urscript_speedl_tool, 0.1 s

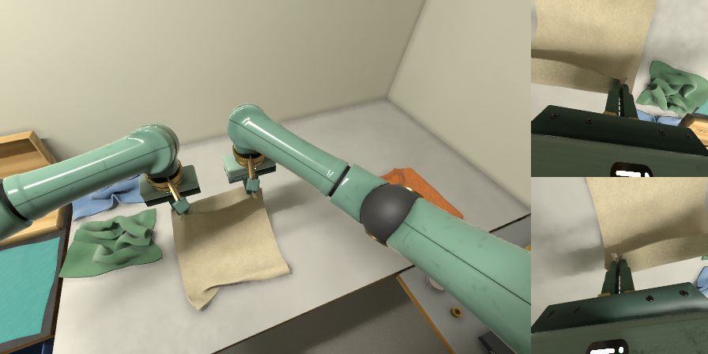R -38 503 404, -3 100 8, -94 0 -34, 4. L -201 505 343, -2 100 7, -94 0 -34, 4. Base. Head -6 49. Camera 1459, 0 75 66, 100 0 0

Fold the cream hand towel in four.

speedl(in_tool([-0.005, -0.006, 0.009, 0.00, 0.00, 0.00]), a=5) # right
rq_move(249) # right
speedl(in_tool([0.000, 0.000, 0.000, 0.00, 0.00, 0.00]), a=5) # left
rq_move(249) # left
set_base([0.000, 0.000, 0.00])
set_head([0.00, 0.00])
